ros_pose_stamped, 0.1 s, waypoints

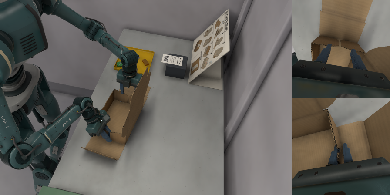R 413 -123 23, 52 -11 -85, -23 -97 -1, 13. L 469 104 83, 4 -1 -100, 97 -24 4, 58. Base. Camera 552 -803 1016, 0 69 -72, 99 9 8
right_pose: {position: {x: 0.4129, y: -0.1226, z: 0.0225}, orientation: {x: 0.954, y: -0.113, z: 0.276, w: 0.025}}
right_gripper: {position: 0.0128}
left_pose: {position: {x: 0.4686, y: 0.1044, z: 0.0830}, orientation: {x: 0.787, y: 0.617, z: 0.011, w: 0.015}}
left_gripper: {position: 0.0578}
base: {forward: 0.0000, left: 0.0000, turn_left: 0.000}

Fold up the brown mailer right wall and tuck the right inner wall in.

right_pose: {position: {x: 0.4139, y: -0.1226, z: 0.0183}, orientation: {x: 0.954, y: -0.116, z: 0.274, w: 0.027}}
right_gripper: {position: 0.0000}
left_pose: {position: {x: 0.4659, y: 0.1057, z: 0.0678}, orientation: {x: 0.787, y: 0.616, z: 0.001, w: 0.005}}
left_gripper: {position: 0.0606}
base: {forward: 0.0004, left: 0.0000, turn_left: 0.000}
